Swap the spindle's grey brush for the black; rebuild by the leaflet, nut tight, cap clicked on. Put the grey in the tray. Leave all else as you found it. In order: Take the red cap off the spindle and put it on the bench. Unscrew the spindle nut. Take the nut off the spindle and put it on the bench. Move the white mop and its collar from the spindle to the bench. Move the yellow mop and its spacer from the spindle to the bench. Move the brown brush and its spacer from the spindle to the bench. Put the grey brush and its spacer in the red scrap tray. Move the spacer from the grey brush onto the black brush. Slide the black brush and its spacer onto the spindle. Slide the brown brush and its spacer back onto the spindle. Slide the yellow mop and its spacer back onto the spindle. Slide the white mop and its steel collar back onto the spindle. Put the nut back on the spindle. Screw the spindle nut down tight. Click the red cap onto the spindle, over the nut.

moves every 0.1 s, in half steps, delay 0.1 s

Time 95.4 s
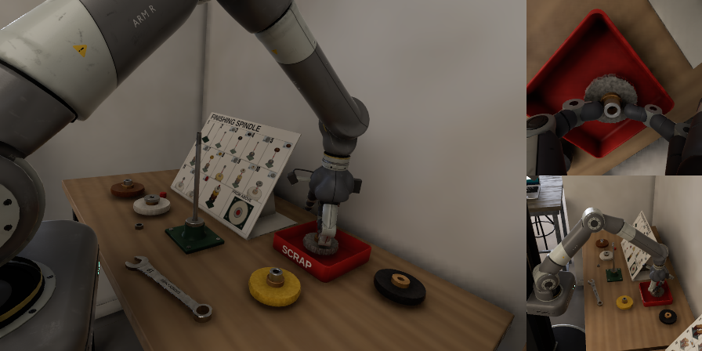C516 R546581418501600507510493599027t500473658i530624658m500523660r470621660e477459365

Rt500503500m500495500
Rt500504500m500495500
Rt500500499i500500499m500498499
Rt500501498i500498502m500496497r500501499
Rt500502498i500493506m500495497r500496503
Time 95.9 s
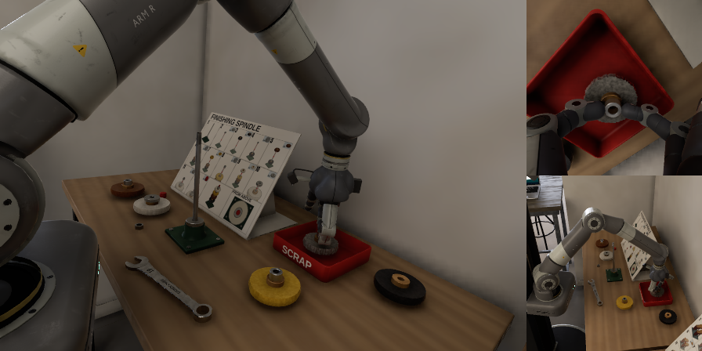C516 R546581418501600507510493599021t500475659i530623658m500519661r470621660e477459365

Rt500504498i500492506m500494497r500493506
R500492500i500491507m500495498r500493505
R500482500i500493505r500495503
R501468497i500493505r500496503
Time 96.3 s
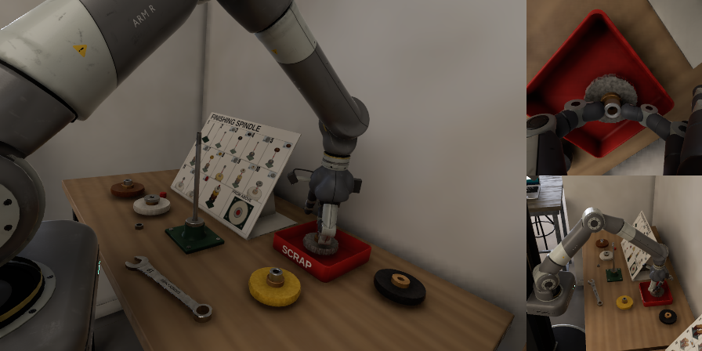C516 R546581418501600506510493599020t500475657i530615665m500518659r470614666e477459365

R506460493i500496503r500493504
R523452476500504500500i500496502
R545450453501506502500i500499500r500497502e504486477
R566456431501510502500i500499500r500496502
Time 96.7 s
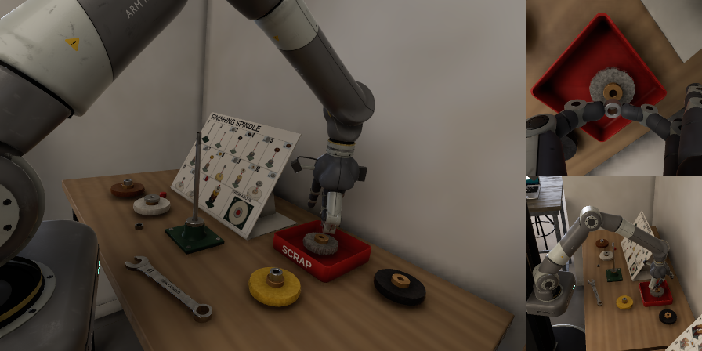C516 R549572415501600507511493599020t500475657i530607671m500518659r470605672e476456362

R577468420500512500500i500495503
R582482412500512500500i500493504r500498501
R582492412500514500500r500497501
R578506417500512500500
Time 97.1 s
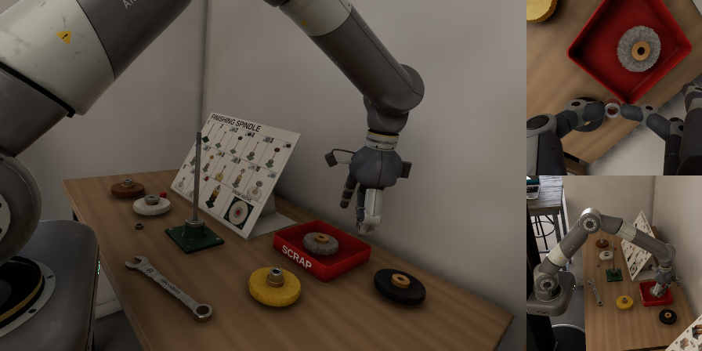C516 R565564398502600507519493598020t500475657i530603673m500518659r470601674e482455355

R566516431500508500500
R545524453500506500500i500498501r500496502
R523526476
R508516493
